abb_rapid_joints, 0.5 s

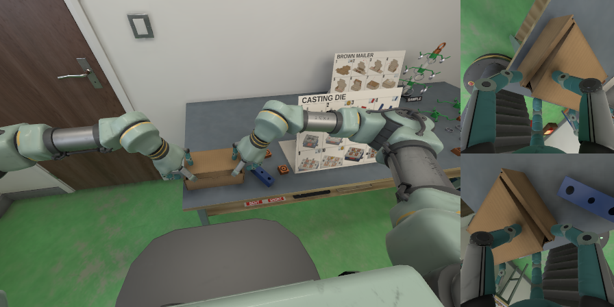R joints 82 41 -87 120 -127 86 32, 456 -96 89, 15 30 -94, -90 -35 -26, 55, tips 0 -37 146, 30 17 146, -30 16 146. L joints 89 40 -96 121 -124 79 39, 454 92 91, 16 -29 -94, 91 -33 26, 56, tips 0 36 147, 31 -18 146, -32 -18 147. Torso joints 326. Base. Head -8 48. Camera 104 -11 559, 66 -9 -75, -14 -99 0
T_ROB_R: MoveAbsJ [81.9,40.9,-86.7,120.3,-127.4,86.3,32.2], vmax, fine, tool0;
T_ROB_R: g_MoveTo 54.7;
T_ROB_R: Set_thumb [0.0,-37.5,146.3];
T_ROB_R: Set_index [29.8,16.8,146.2];
T_ROB_R: Set_middle [-30.4,16.1,146.3];
T_ROB_L: MoveAbsJ [89.0,40.2,-95.8,121.1,-123.7,78.7,39.1], vmax, fine, tool0;
T_ROB_L: g_MoveTo 56.3;
T_ROB_L: Set_thumb [0.0,36.1,147.1];
T_ROB_L: Set_index [30.9,-18.1,146.2];
T_ROB_L: Set_middle [-31.7,-18.1,146.6];
Set_torso [326.4];
Set_base [0.0,0.0,0.0];
Set_head [-8.0,47.9];

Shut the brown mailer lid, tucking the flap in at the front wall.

T_ROB_R: MoveAbsJ [82.0,36.9,-86.8,105.6,-111.0,92.0,19.6], vmax, fine, tool0;
T_ROB_R: g_MoveTo 56.2;
T_ROB_R: Set_thumb [0.0,-34.7,146.3];
T_ROB_R: Set_index [31.6,17.7,146.2];
T_ROB_R: Set_middle [-30.8,17.7,146.3];
T_ROB_L: MoveAbsJ [87.9,37.0,-94.9,106.8,-104.8,83.9,24.1], vmax, fine, tool0;
T_ROB_L: g_MoveTo 55.4;
T_ROB_L: Set_thumb [0.0,35.1,146.7];
T_ROB_L: Set_index [31.1,-18.1,146.1];
T_ROB_L: Set_middle [-31.6,-18.3,146.2];
